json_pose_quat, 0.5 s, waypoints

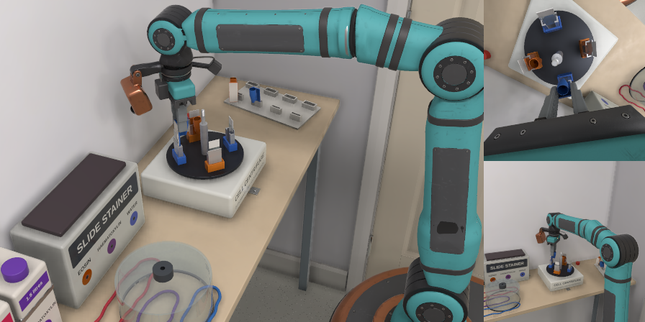R 676 -99 181, 0 0 -100, -54 84 0, 24. Camera 343 1014 943, 14 -79 -60, -99 -17 0
{"arm": {"position": [0.676, -0.099, 0.181], "rotation": [0.000, -0.280, 0.960, 0.001], "gripper": 0.024}}

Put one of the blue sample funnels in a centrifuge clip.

{"arm": {"position": [0.676, -0.099, 0.139], "gripper": 0.000}}
